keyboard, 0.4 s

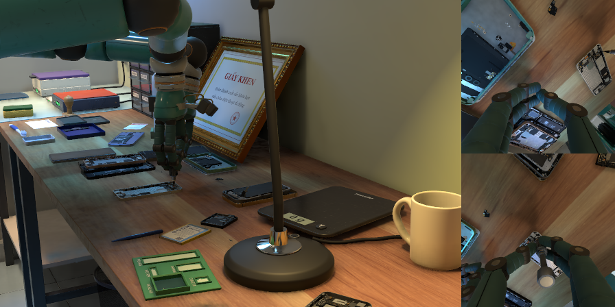R -121 327 1231, 1 100 0, -34 0 -94, 3, tips 0 -10 145, 12 9 146, -12 13 145. L -137 354 1381, -20 95 -23, -34 -29 -90, 0, tips 0 6 145, 12 -4 146, -12 -3 146. Base. Camera 391, -1 25 97, 100 2 0

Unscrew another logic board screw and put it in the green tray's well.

R> f3 x3 thumb 0 -4 2 index 0 3 1 middle 0 3 2
